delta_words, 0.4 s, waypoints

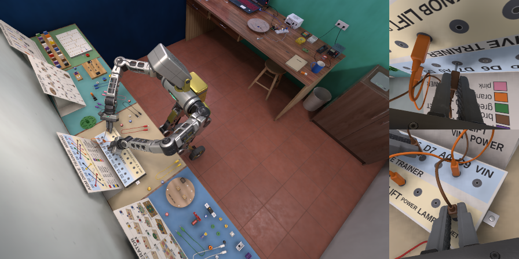R -518 1172 591, -11 71 -69, -99 0 15, 11. L -482 1169 449, -74 67 4, -5 0 -100, 11. Base. Camera 1245, 7 88 47, 100 -8 0

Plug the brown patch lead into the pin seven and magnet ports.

R down 9 tipaway 0 close 11 L right 1 down 9 tipaway 0 close 11 B500500500
